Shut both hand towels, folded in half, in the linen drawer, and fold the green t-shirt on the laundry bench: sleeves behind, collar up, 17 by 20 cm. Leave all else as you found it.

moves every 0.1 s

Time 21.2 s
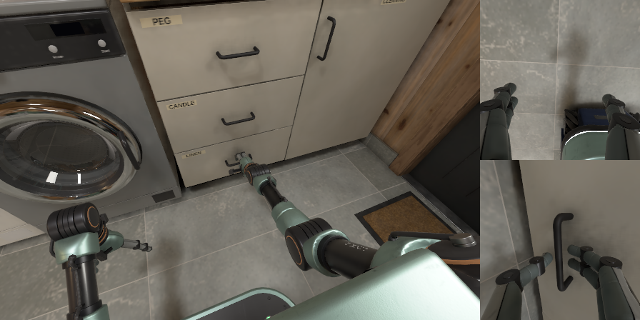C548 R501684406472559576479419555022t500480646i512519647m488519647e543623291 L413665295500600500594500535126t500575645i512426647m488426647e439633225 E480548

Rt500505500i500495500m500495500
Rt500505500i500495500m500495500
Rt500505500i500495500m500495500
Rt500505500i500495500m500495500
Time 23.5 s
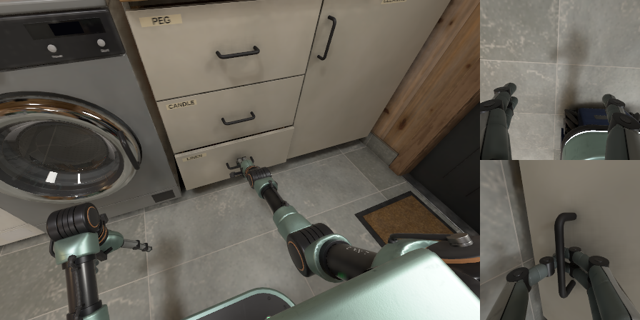C548 R502686402472560575479420556000t500496642i512502643m488502643e544625287 L413665295500600500594500535126t500575645i512426647m488426647e439633224 E480548

R502490495
R502491495t500524485i500480487
R502491495
R502491495
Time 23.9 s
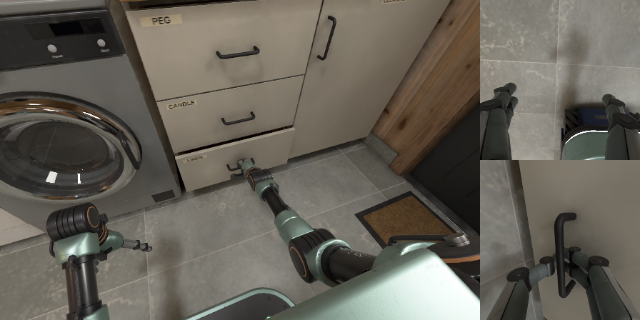C548 R503686400472560575479420556000t500496642i512501643m488501644e545626285 L413665295500600500594500535126t500575645i512426647m488426647e439633225 E480548

Ri500479487m500482489
hold
R500491500i500479486
hold
R500491498t500526482i500482490m500482489
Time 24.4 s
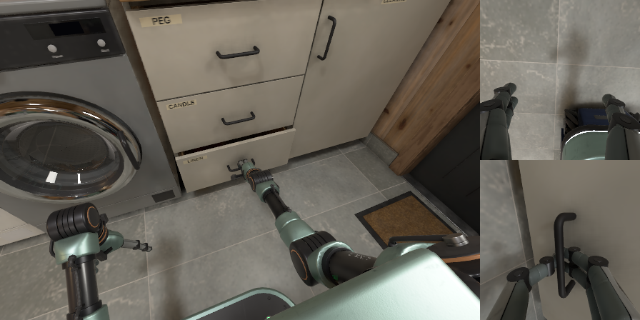C548 R503686399472560575479420556000t500496643i512501643m488501644e545627284 L413665295500600500594500535126t500575645i512426647m488426647e439633225 E480548

R503491493
R505491486
R507491482i500482489
R507491479
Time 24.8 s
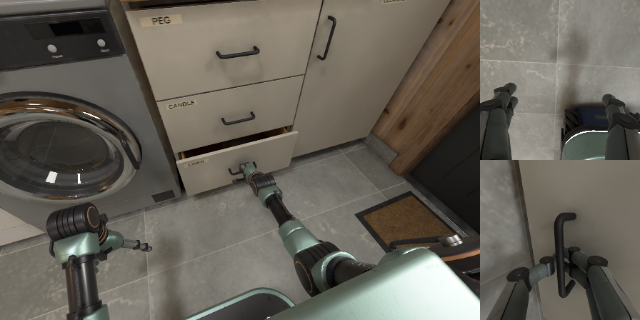C548 R505686394472560575479420556000t500496643i512501644m488501644e547629278 L413665295500600500594500535126t500575645i512426647m488426647e439633225 E480548

R508492478
R509492476
R509492475
R510492473
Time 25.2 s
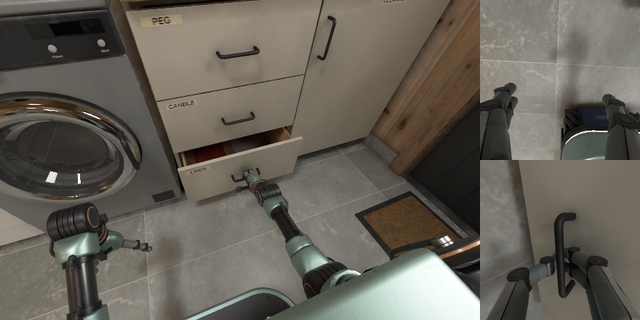C548 R508686385472560575479420556000t500496643i512501644m488501644e551633268 L413665295500600500594500535126t500575645i512426647m488426647e439633225 E480548

R510492472
R510492471
R510492471
R510493471
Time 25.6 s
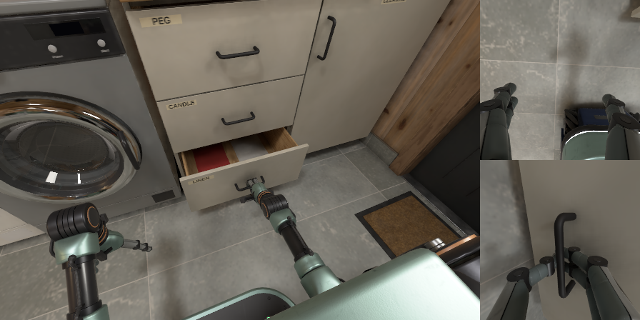C548 R512686374472560575479420556000t500496643i512501644m488501644e556634257 L413665295500600500594500535126t500575645i512426647m488426647e439633225 E480548

R510493471
R511493471
R511493471
R510493472
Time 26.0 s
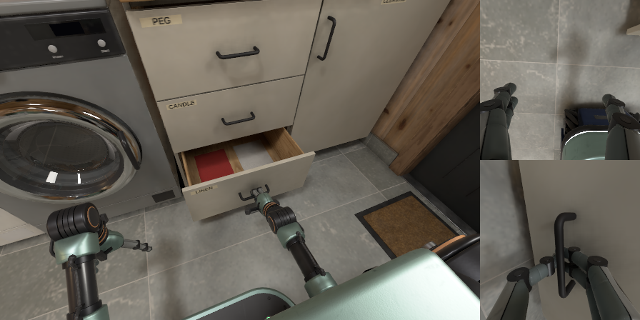C548 R517686361472559575479420556000t500496643i512501644m488501644e560634246 L413665295500600500594500535126t500575645i512426647m488426647e439633225 E480548

R509493473
R509493474
R509494476
R508494478
